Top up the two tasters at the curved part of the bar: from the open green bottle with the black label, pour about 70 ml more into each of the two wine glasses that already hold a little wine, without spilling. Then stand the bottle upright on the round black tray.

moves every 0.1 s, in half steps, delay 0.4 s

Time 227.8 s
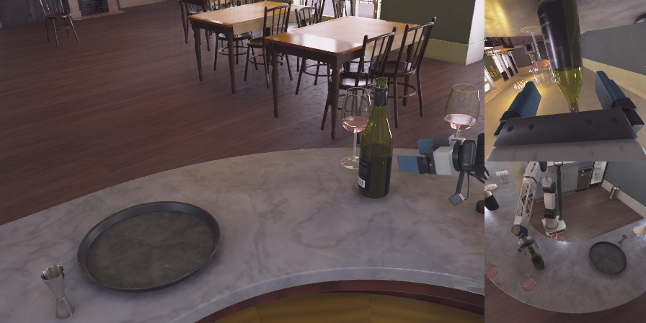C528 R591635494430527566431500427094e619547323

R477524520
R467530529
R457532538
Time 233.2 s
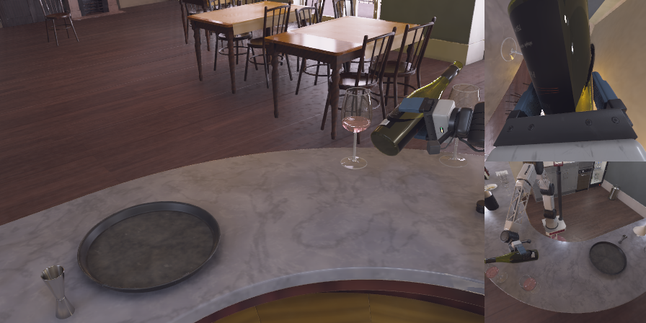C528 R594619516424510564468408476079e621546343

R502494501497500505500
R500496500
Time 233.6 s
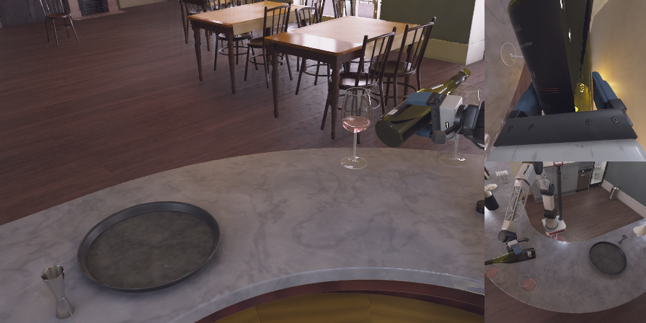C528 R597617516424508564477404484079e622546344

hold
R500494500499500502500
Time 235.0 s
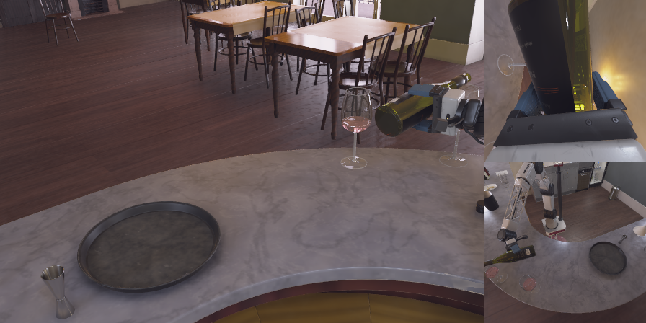C528 R596612516423503564490401493079e622545342

R500490500497500505500
R500490500
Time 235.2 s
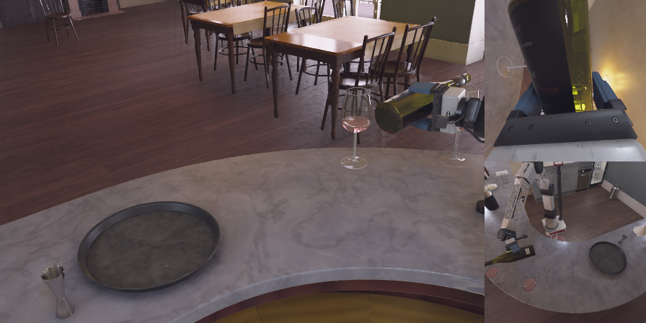C528 R596611516423502564492400495079e621544342

R500490500501500502500
R500492500501500502500
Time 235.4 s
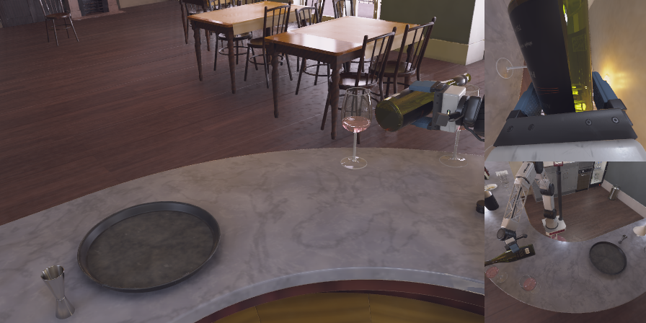C528 R596610516423502564494400496079e621544342

R500492500499500502500
hold
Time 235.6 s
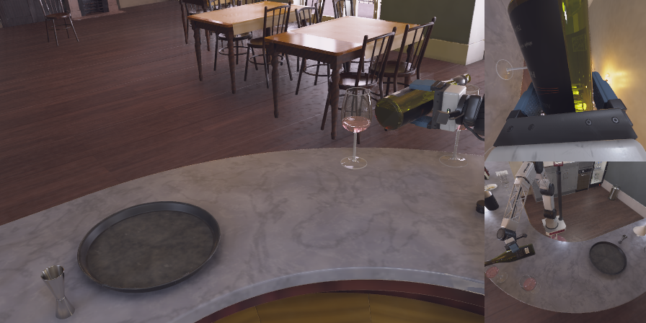C528 R596609516423502564495400497079e621544342

R500494500501500502500
hold
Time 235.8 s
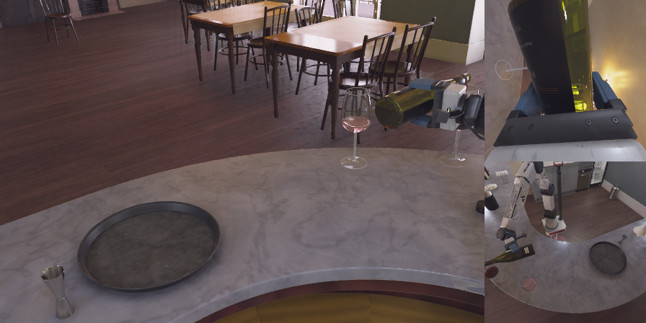C528 R596609516423501564496400497079e621544342

hold
hold
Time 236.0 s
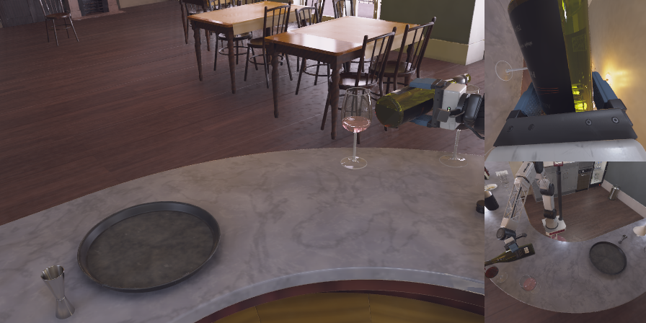C528 R596608516423501564496400498079e621544342

hold
hold
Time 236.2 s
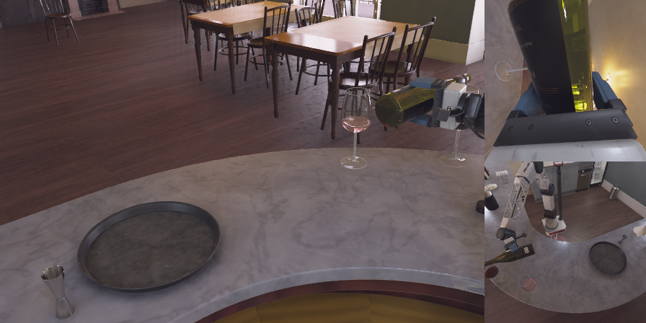C528 R596608516423501564497400498079e621544342

hold
hold
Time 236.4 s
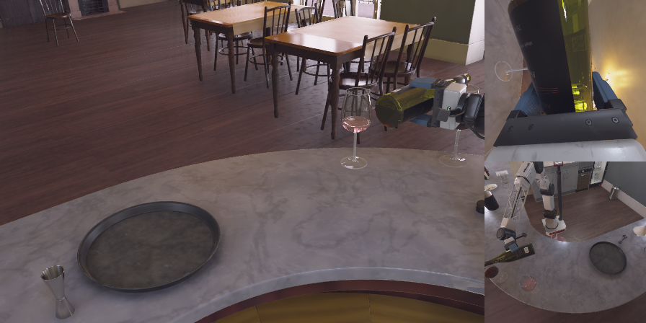C528 R596608516423501564497400498079e621544342

hold
R499494498
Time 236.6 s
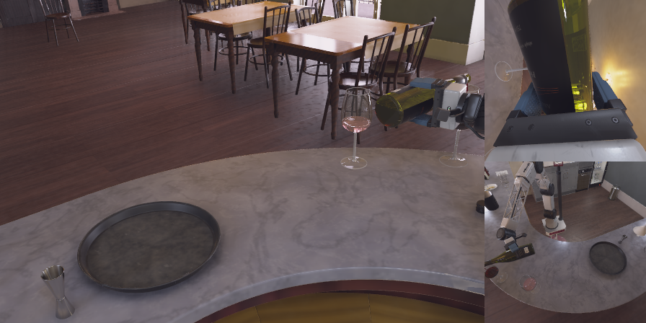C528 R596608516423501564497400498079e621544342

hold
R500496500
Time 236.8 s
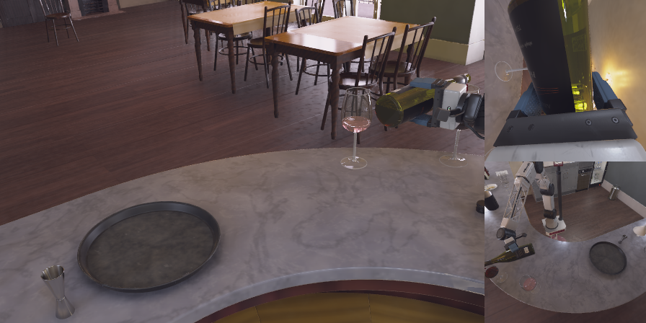C528 R596608516423501564497400498079e621544342

hold
hold
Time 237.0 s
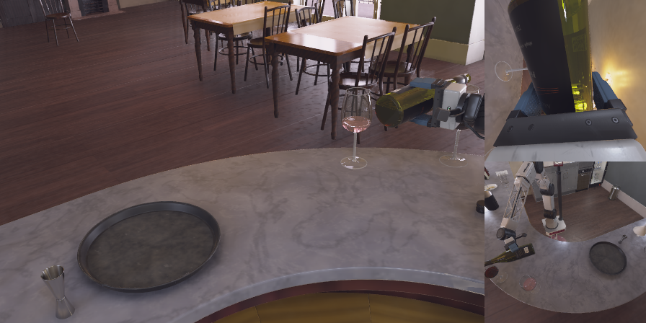C528 R596608516423501564497400498079e621544341

hold
hold
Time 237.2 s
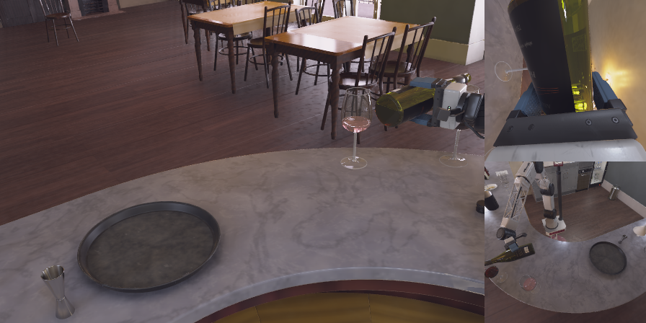C528 R596608516423501564497400498079e621544341

R500494500499500502500
R500492500
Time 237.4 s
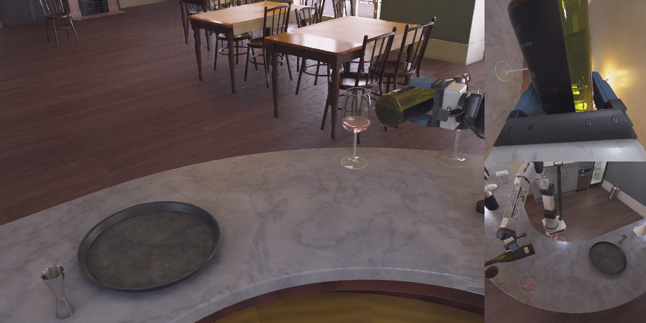C528 R596608516423501564497400498079e621544342

R500492500499500502500
hold
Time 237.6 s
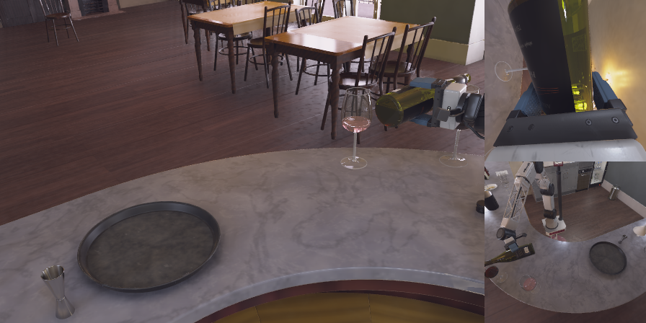C528 R596608516423501564497400498079e621544341

hold
R500496500
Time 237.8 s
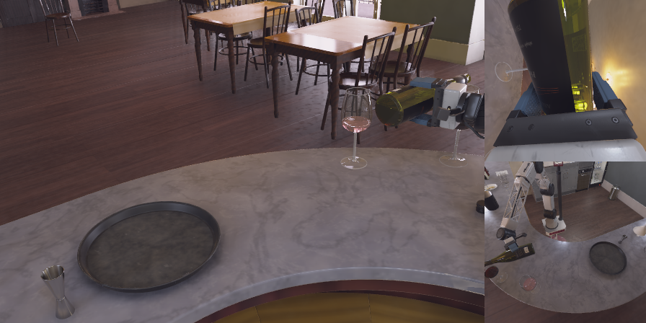C528 R596608516423501564498400499079e621544341

hold
hold
